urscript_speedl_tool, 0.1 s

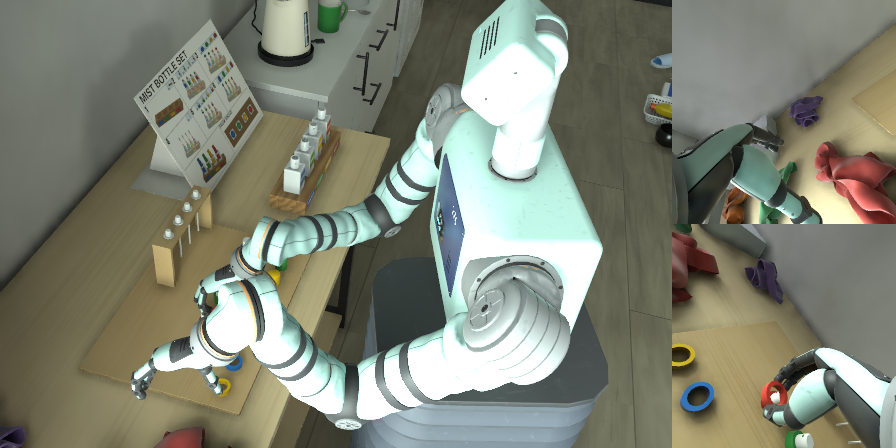R -146 1039 914, 0 100 0, -100 0 -1, 25, tips 12 20 104, 20 58 105, 6 58 105. L -151 823 582, 0 100 0, 100 0 2, 81, tips 13 10 103, 18 -89 104, 3 -89 105. Base. Camera 1926, 5 66 75, 100 -7 0

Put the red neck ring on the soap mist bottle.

speedl(in_tool([-0.268, -0.069, -0.096, 0.02, 0.00, 0.30]), a=5) # right
rq_move(221) # right
set_thumb([0.000, 0.000, 0.000]) # right
set_index([0.000, 0.000, 0.000]) # right
set_middle([0.000, 0.000, 0.000]) # right
speedl(in_tool([0.000, 0.000, 0.000, 0.00, 0.00, 0.00]), a=5) # left
rq_move(0) # left
set_thumb([0.000, 0.000, 0.000]) # left
set_index([0.000, 0.000, 0.000]) # left
set_middle([0.000, 0.000, 0.000]) # left
set_base([0.000, 0.000, 0.00])
